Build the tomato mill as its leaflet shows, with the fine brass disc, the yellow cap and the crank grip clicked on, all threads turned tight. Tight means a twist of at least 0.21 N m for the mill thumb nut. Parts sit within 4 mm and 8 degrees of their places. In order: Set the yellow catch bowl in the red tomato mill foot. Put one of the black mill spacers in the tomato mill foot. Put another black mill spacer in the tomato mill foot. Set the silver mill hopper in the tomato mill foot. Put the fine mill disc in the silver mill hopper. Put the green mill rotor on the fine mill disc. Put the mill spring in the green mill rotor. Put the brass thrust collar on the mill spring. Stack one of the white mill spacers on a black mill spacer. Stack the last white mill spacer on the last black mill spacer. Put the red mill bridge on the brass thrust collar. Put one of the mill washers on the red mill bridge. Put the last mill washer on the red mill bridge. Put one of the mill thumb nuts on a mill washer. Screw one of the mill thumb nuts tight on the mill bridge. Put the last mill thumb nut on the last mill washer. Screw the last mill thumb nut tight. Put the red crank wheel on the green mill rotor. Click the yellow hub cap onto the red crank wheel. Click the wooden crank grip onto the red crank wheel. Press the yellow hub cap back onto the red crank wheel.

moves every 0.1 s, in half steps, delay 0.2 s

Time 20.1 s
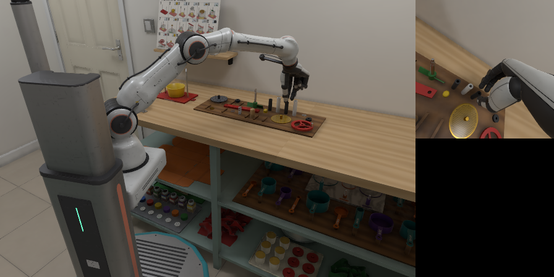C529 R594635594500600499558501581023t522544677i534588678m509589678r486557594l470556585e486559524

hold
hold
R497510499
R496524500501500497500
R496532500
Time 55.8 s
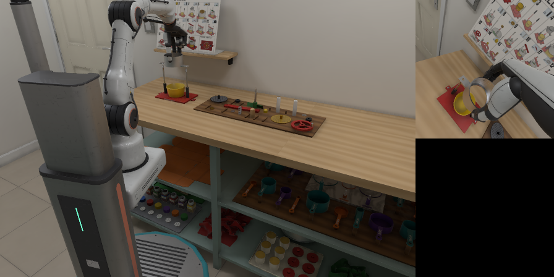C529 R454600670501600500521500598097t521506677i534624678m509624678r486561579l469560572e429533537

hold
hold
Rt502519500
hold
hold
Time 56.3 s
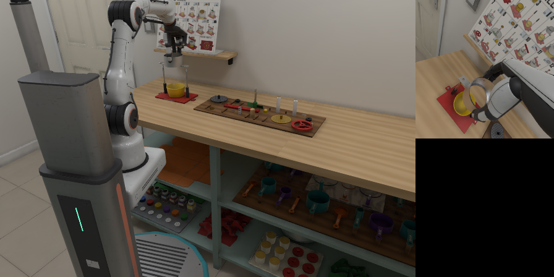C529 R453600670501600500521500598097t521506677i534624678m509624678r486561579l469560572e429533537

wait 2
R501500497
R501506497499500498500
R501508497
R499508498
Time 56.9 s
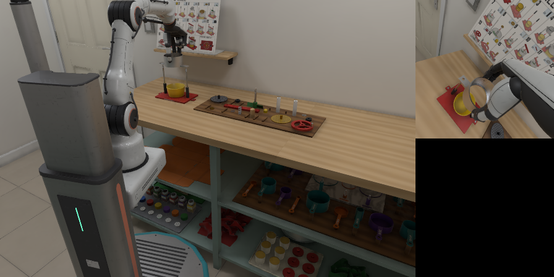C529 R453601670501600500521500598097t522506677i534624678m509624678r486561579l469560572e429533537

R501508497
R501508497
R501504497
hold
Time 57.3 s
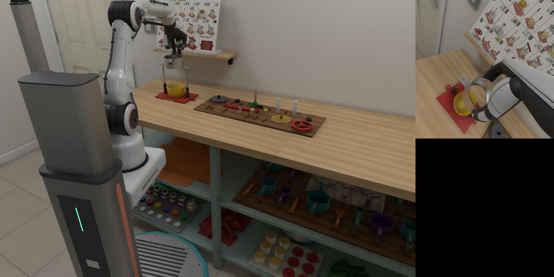C529 R454603671502600500521500598097t522506677i534624678m509624678r486561579l469560572e429533537

hold
R501516497
R501540497
R501560497
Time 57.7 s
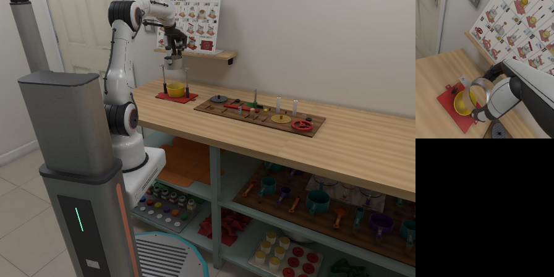C529 R454604671502600500521500598097t522506677i534624678m509624678r486561579l469560572e429533537

R501566497
R501568497502500499500
R499566498
R499558498
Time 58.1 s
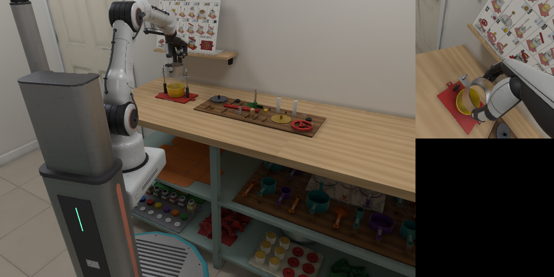C529 R454616671502600499521500598097t522506677i534624678m509624678r486561579l469560572e429534538

R501546497
R501524497
hold
hold
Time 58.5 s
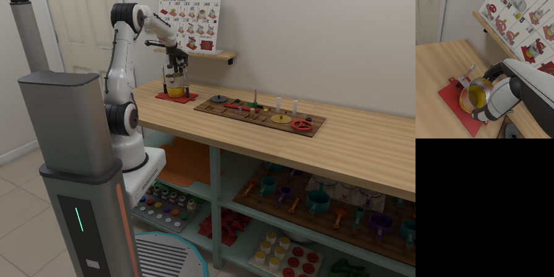C529 R454629671502600500520500598097t521505677i534624678m508623678r486561579l469560572e430536541

R499498498
hold
hold
R499498498
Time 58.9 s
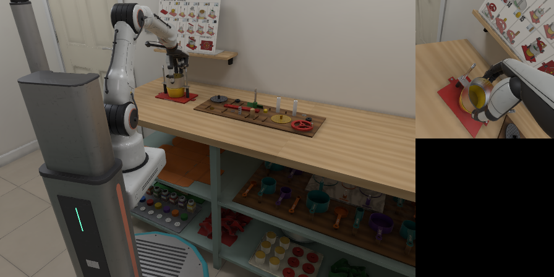C529 R454629671502600500520499598097t521505677i534624678m508623678r486561579l469560572e430536541

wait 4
Rt502519500i500491500m499493499
R499500498t501509500i500496500m500497500
R498504496t500499500i499500500m501500500
Ri500501500m500501500
R498504496t500499500i500502500m500502500
Rt500499500i500502500m500503500
Rt500497500i500503500m500504500
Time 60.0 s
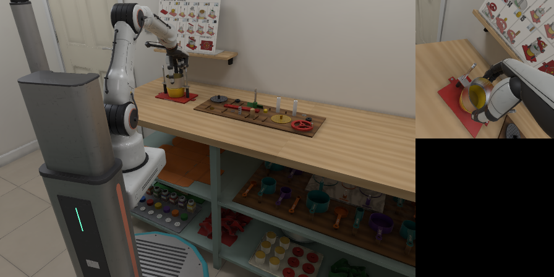C529 R454630671502600500521499598101t521503677i533625678m508624678r486561579l469560572e430536541

Rt501494500i500507500m500508500r500499502l500500503
Rt501496500r500497509l501497507
Rt501500500r500498506l500498505
Rt500502500r500496506l501497507
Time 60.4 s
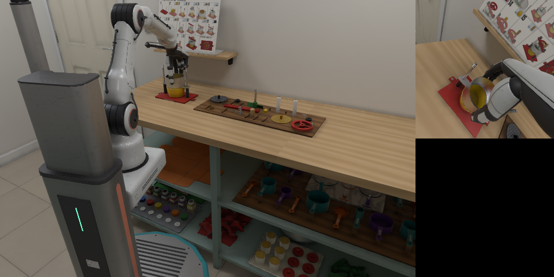C529 R454630671502600500521499598111t521498677i534631678m508631678r486560581l469559574e430536541

Rr500497505l501499505
Rm501500500l501498504
Rr500500503l501500503
R499496498r500501502
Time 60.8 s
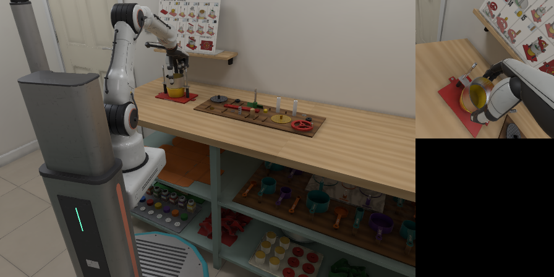C529 R454630671502600500521499598112t521499676i534633678m508633678r486556590l469556582e430536541

R499488498r500501502
R501474497r500501502l500500501
R501462497
R501454497
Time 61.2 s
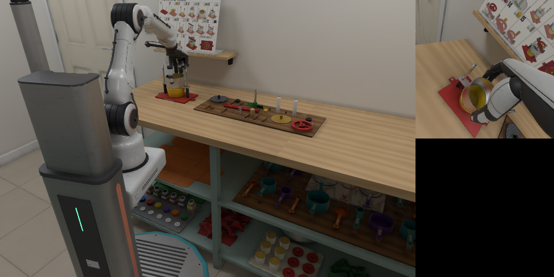C529 R454628671502600500521499598112t521499676i534633678m509633678r486556593l470556584e430536541

R502464499
R502482499
hold
hold
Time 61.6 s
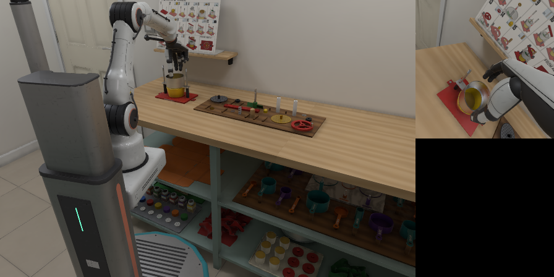C529 R454621671502600500521499598112t521499676i534633678m509633678r486557593l470556585e429534539

hold
hold
hold
R499500498
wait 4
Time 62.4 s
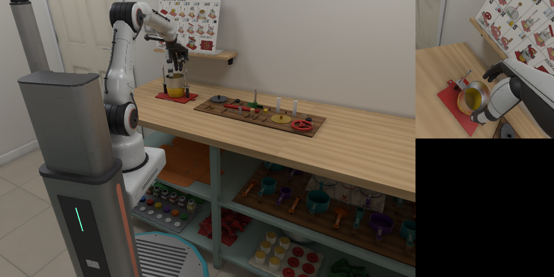C529 R454621671502600500521499598112t521499676i534633678m509633678r486557593l470556585e429535539

Rt500498500i498503500m499490499
Rt500493500i494508500m498458485
Rt500488499i491508500m498439459
Rt500488499i491507500m500444439
Rt500492499i493507499m501470450
Ri497505498
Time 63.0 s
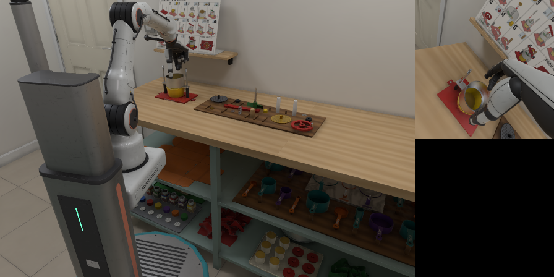C529 R454621671502600500521499598099t521490676i526642678m507580650r486557593l470556585e429535539

Rm501497490
Rm501500493
Ri500501500
R501496497t500503501i499490502
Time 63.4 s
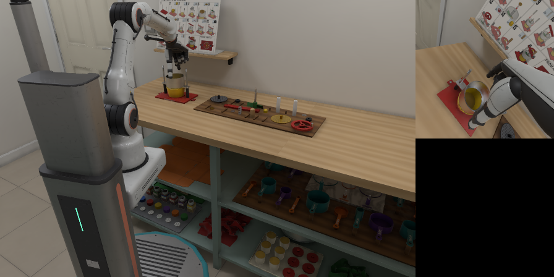C529 R454621671502600500521499598098t521485675i522648676m509561610r486557593l470556585e429535539

R504486494t500508501i499484502
R512478486t500511501i500483501
R527478471t500512500i500488500
R543486458t500511500i500488500
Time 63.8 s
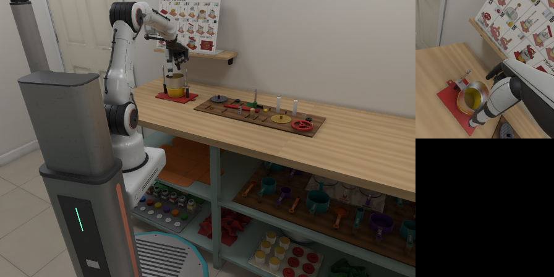C529 R454620670502600500521499598087t521490677i521635678m509562606r486557593l470556585e429534539

R558490447t500512500i500487500
R565494442498502501500t500513500i500487500
R567498442t500512500i500488500
R569502443t500511500i500488500
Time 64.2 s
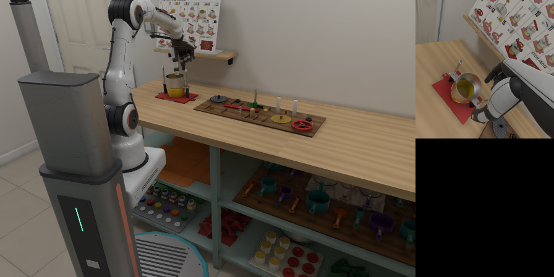C529 R464617661502600500521499598064t521505677i521619678m509562606r486557593l470556585e431531533

R571502442t500511500i500488500
R571504442500502500500t500511500i500488500
R569504443t500510500i500488500
R568506445t500510500i500488500
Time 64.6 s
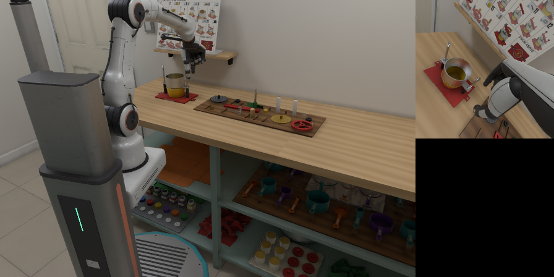C529 R479618649502600500522500598042t521519677i521604678m509562606r486557593l470556585e433529526

R568506445t500510500i500489500
R570508444t500511500i500495500
R571506446500502500500t500511500i500497500
R569508447t500511500
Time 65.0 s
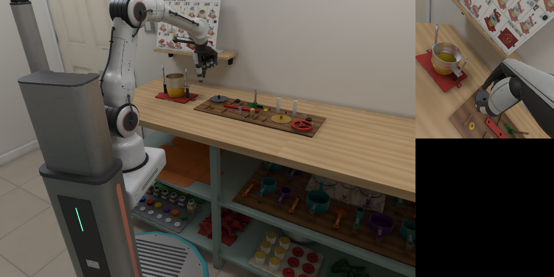C529 R494620637502600500522499597023t521532677i522590678m509562606r486557593l470556585e436528521

R569510447t500501499i501495499m500500499l501500499
R573512446t501506498i502490497m500500496r499501497l501500497
R571510448498502501500t500503500i499500500m499500500r499500500l501500500
R571510448t500506499i500498499m499500500r500500499l500500499
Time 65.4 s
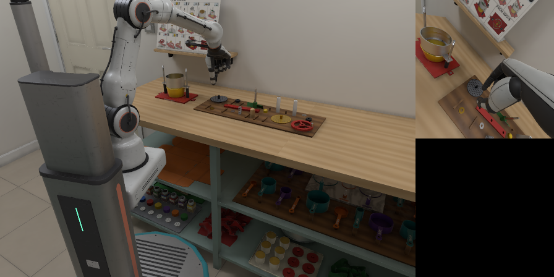C529 R509622626501600500523499597012t522541676i522587678m509562605r486557593l470556584e440528519

R571512448t501510498i501493498m500500497r500501497l500500497
R572512450t499500501i499503501m500500501r500500501l500500501
R572512450t500500501i500501500m500500501r500500501l500500501
R570512451499502498500t499495502i499508502m500500503r500500503
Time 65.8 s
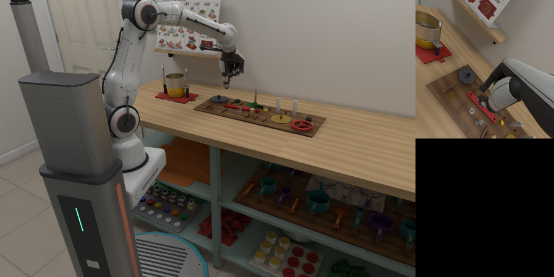C529 R525624615501600500524500597000t522550675i523580676m509562602r486558591l470556582e446529518

R570514451i499504501m500500501l500500501
R571514453m500500501r500500501
R573516452500502500500t500499500l501500501
R573516452i500501500
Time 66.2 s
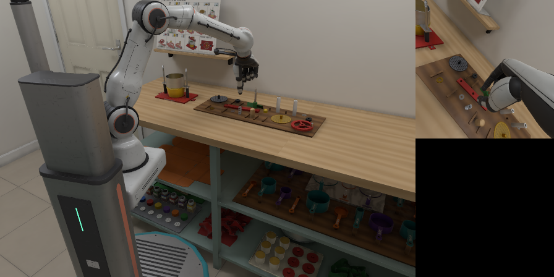C529 R540628605501600500524500597007t521546677i522587678m509562605r486557593l469556584e454532518

R572516454
R574518454
R572518454499502498500
R570520455
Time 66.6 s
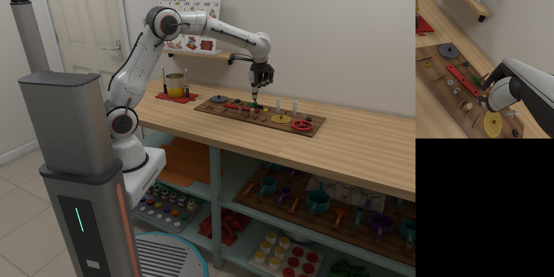C529 R557632595500600500525500597008t521545677i522588678m509562606r486557594l470556585e464537518

R571520457
R572524459500502500500
R567526463
R556528468
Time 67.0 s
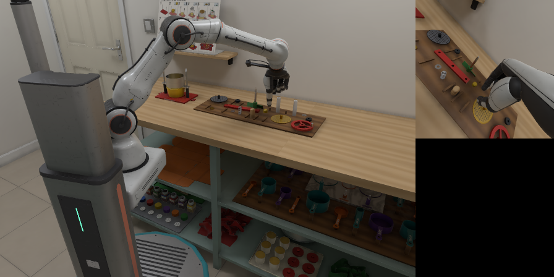C529 R573636585500600499526501597008t521545677i522588678m509562606r486557594l470556585e475545517

R540526477
R522520486
R508510494
hold
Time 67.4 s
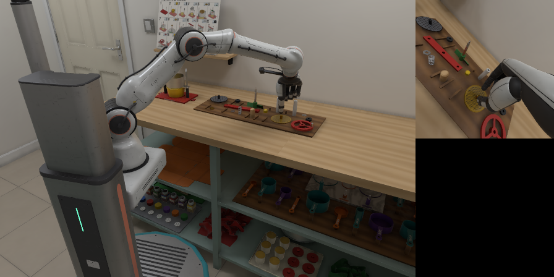C529 R584643579499600499526501596008t521545677i522588678m509562606r486557594l470556585e485554516

hold
hold
hold
hold
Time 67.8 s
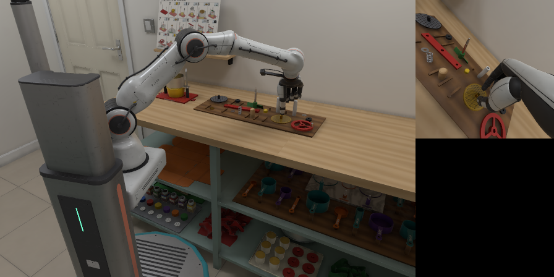C529 R585643579500600499527501596008t521545677i522588678m509562606r486557594l470556585e486555516

R496496500
hold
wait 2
R496514502
R496528502
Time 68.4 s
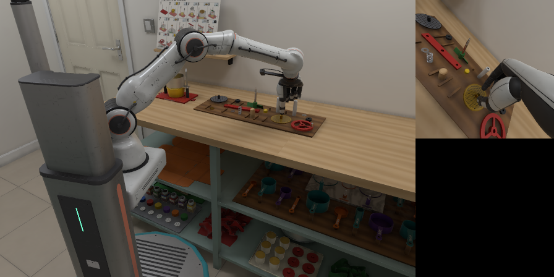C529 R585643579500600499527501596008t521545677i522588678m509562606r486557594l470556585e485555516

R496536502
R497528499
R496516500
R497504499
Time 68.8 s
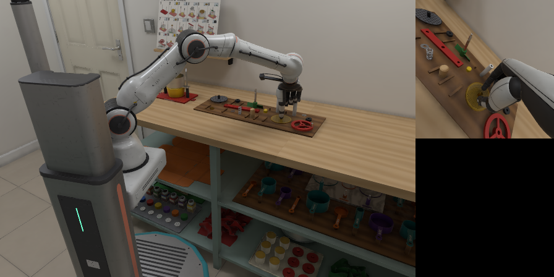C529 R584649580500600499527501596008t521545677i522588678m509562606r486557594l470556585e486556517

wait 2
Rt500505500i500496500
hold
Ri500496500
Rt500504500i501495500
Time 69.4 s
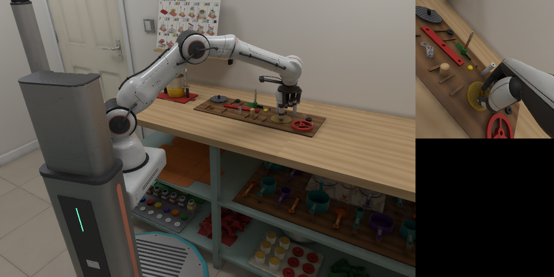C529 R584651580500600499527501596007t521546677i522587678m509562606r486557594l470556585e487557517

Rt500504500
Rt500504500i501495500
Rt500503499i500497499
Rt501510496i501490496m500500496r500500497l500500497
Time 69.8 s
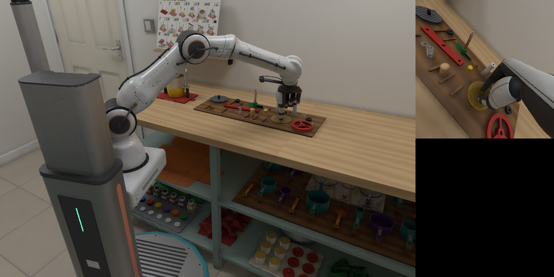C529 R584651580500600499527501596000t522551677i523582678m509562606r486557594l470556585e487557517

Rt501516494i502484494m500499495r500500496l501500496
Rt502518494i503483494r500500496
Ri503483494m500500495r500500496l501501496
Rm500500495r500500496
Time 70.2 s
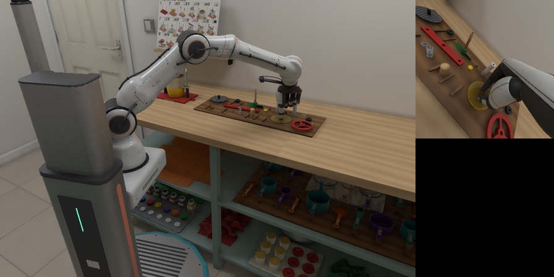C529 R584651580500600499527501596000t522552676i523580678m509562603r486557591l470556582e487557517

Rr500500496l501501497
Rm500500496r500501496l500501497
Rm500500496r500501496l500501497
R496486500
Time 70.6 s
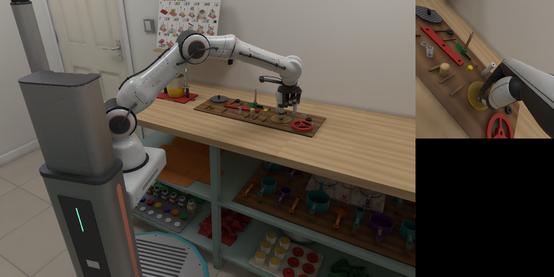C529 R584651580500600499527501596000t522552676i523580678m509562597r486557587l470557578e487557517

R494466500m500500496r499501496l500501497
R480446509
R459432522m500501497r499501497l500501498
R439428535m500502498r500502498l500501499
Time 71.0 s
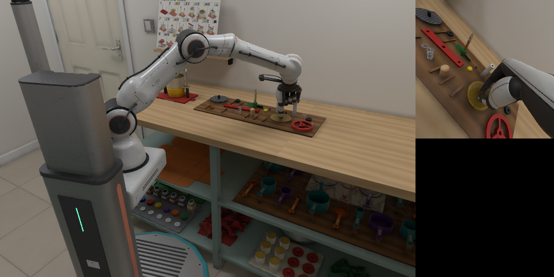C529 R584648580500600499527501596000t522552676i523580678m509562593r486558583l470558575e486556516

R430436540
R424444545
R421448549
R417450550
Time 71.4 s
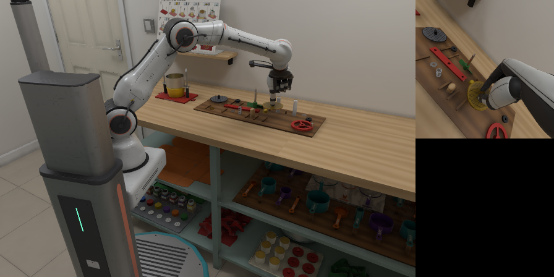C529 R573635586501600499527500596000t522552676i523580678m509564590r486560580l469559573e475545517

R416454553
R414456554500502500500
R414458554
R414462554
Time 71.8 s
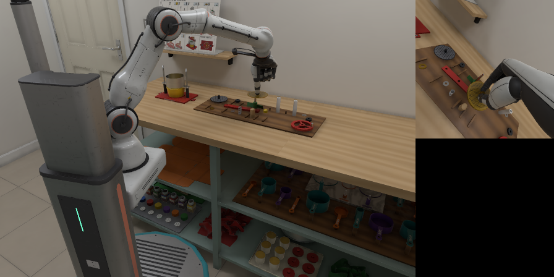C529 R556625597501600499527500596000t522552676i523580678m509564590r486560579l469559573e463537518

R416464553
R416466553
R417466555
R415470555
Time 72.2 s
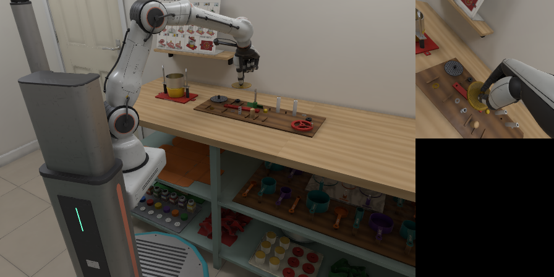C529 R537617610501600499528500596000t522552676i523580678m509564590r486560579l469559573e451531518

R415470555
R415472555501500502500
R414472558
R416474557
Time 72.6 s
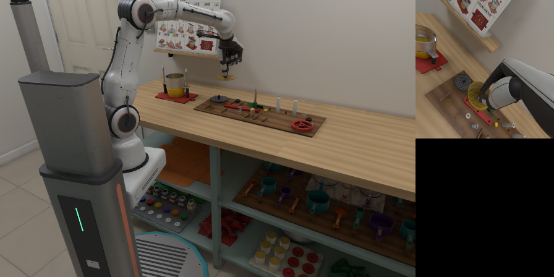C529 R519611622501600499528500596000t522553676i523580678m509564590r486560579l469559573e443528518

R414476558
R414480558
R414482558
R414482558
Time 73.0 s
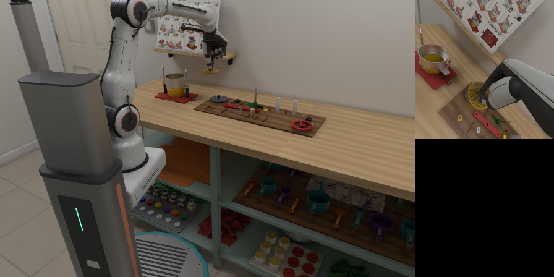C529 R501605635501600499528501596000t522553676i523580678m509564590r486560579l469559573e437527519

R416486557
R415488560
R413492561
R416498559
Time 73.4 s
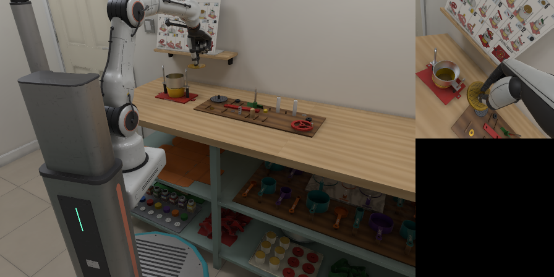C529 R483602648501600499528500596000t522553676i523580678m509564590r486560579l469559573e433528523

R416506559
R423516554503502501500
R431528548
R450540536
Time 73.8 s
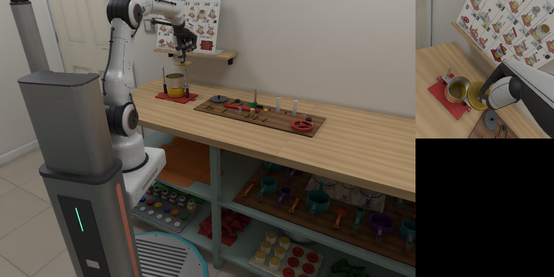C529 R465602662501600499528501596000t522553676i523580678m509564590r486560579l469559573e430530531

R471554519500500500500
R490556507
R499552498
R501534497
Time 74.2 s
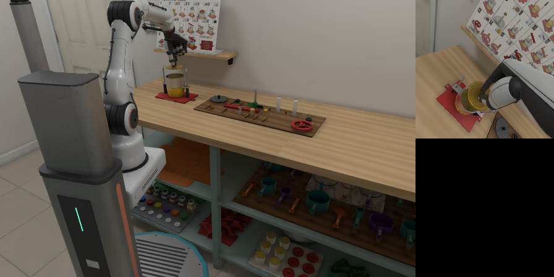C529 R453611670501600499529501596000t522553676i523580678m509564590r486560579l469559573e428534538

R502516495
hold
hold
hold
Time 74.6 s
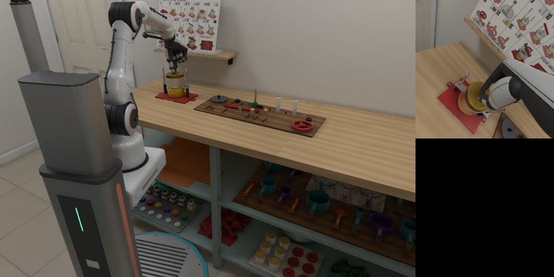C529 R453619671501600499529500596000t522553676i523580678m509564590r486560579l469559573e428534539

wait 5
R503498497
hold
hold
hold
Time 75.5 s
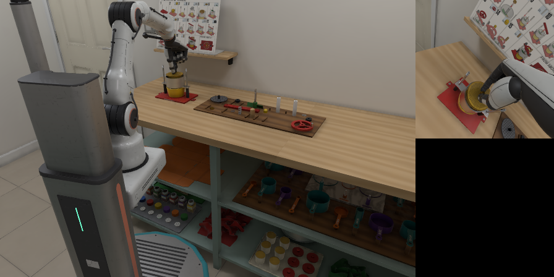C529 R453619670501600499529500596000t522553676i523580678m509564590r486560579l469559573e428534539

R501498497
R502502499
R502508499502500499500
R502510499
R501508497
R501506497
